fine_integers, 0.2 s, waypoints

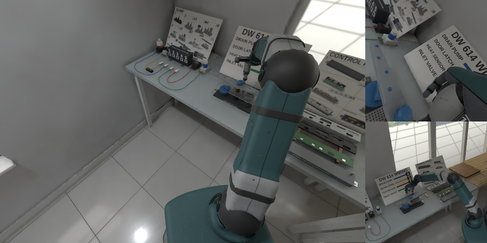R 648 -293 157, -2 -4 -100, 91 -41 0, 39, tips 19 5 125, 16 74 125, 7 44 73. Base. Camera 14 159 657, 61 -11 -78, -18 -98 0
64816,-29304,15742,26183,16900,-549,3891,1853,501,12477,1577,7396,12519,659,4388,7343,0,0,0

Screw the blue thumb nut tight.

63403,-27014,15742,24675,18281,-1491,1953,1591,1835,12431,1602,6911,12414,609,4384,7356,9,0,-12
